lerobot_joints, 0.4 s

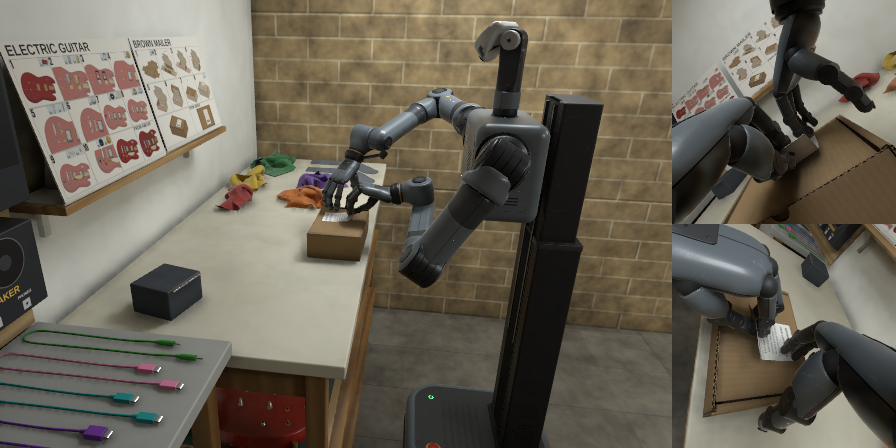R joints 57 91 -67 135 82 -41 6, 478 -173 945, -1 -4 -100, 57 82 -4, 85, tips 17 -3 123, 28 97 125, 6 100 125, -17 97 121. L joints 32 15 -80 111 -44 -95 83, 447 -100 948, 65 -1 -76, -76 1 -65, 0, tips 17 -38 123, 24 -51 124, 6 -50 125, -13 -47 120. Torso joints 644. Base. Camera 292 1338 1465, 13 -92 -37, -99 -15 2
{"right_j1.pos": 56.6, "right_j2.pos": 90.7, "right_j3.pos": -66.9, "right_j4.pos": 135.1, "right_j5.pos": 81.9, "right_j6.pos": -40.7, "right_j7.pos": 5.5, "right_grip.pos": 88, "right_thumb_x.pos": 17.0, "right_thumb_y.pos": -3.1, "right_thumb_z.pos": 123.4, "right_index_x.pos": 28.1, "right_index_y.pos": 96.6, "right_index_z.pos": 125.0, "right_middle_x.pos": 5.6, "right_middle_y.pos": 99.6, "right_middle_z.pos": 125.3, "right_ring_x.pos": -17.1, "right_ring_y.pos": 96.7, "right_ring_z.pos": 121.0, "left_j1.pos": 32.2, "left_j2.pos": 14.8, "left_j3.pos": -80.2, "left_j4.pos": 110.8, "left_j5.pos": -44.4, "left_j6.pos": -95.4, "left_j7.pos": 83.5, "left_grip.pos": 0, "left_thumb_x.pos": 16.6, "left_thumb_y.pos": -38.3, "left_thumb_z.pos": 123.4, "left_index_x.pos": 23.8, "left_index_y.pos": -50.5, "left_index_z.pos": 124.5, "left_middle_x.pos": 5.6, "left_middle_y.pos": -50.2, "left_middle_z.pos": 124.9, "left_ring_x.pos": -12.6, "left_ring_y.pos": -47.1, "left_ring_z.pos": 120.5, "t1.pos": 644.0, "forward.pos": 0.0, "left.pos": 0.0, "turn_left.pos": 0.0}

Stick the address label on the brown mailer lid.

{"right_j1.pos": 56.3, "right_j2.pos": 82.9, "right_j3.pos": -69.3, "right_j4.pos": 133.9, "right_j5.pos": 67.4, "right_j6.pos": -43.2, "right_j7.pos": 21.3, "right_grip.pos": 87, "right_thumb_x.pos": 16.9, "right_thumb_y.pos": -3.8, "right_thumb_z.pos": 123.7, "right_index_x.pos": 27.8, "right_index_y.pos": 96.7, "right_index_z.pos": 125.0, "right_middle_x.pos": 5.6, "right_middle_y.pos": 96.5, "right_middle_z.pos": 124.2, "right_ring_x.pos": -16.9, "right_ring_y.pos": 96.8, "right_ring_z.pos": 121.1, "left_j1.pos": 32.3, "left_j2.pos": 14.8, "left_j3.pos": -80.1, "left_j4.pos": 110.8, "left_j5.pos": -44.4, "left_j6.pos": -95.3, "left_j7.pos": 83.5, "left_grip.pos": 0, "left_thumb_x.pos": 17.7, "left_thumb_y.pos": -50.3, "left_thumb_z.pos": 119.4, "left_index_x.pos": 22.8, "left_index_y.pos": -42.5, "left_index_z.pos": 121.5, "left_middle_x.pos": 5.6, "left_middle_y.pos": -45.4, "left_middle_z.pos": 122.5, "left_ring_x.pos": -12.6, "left_ring_y.pos": -46.1, "left_ring_z.pos": 120.4, "t1.pos": 644.0, "forward.pos": 0.0, "left.pos": 0.0, "turn_left.pos": 0.0}
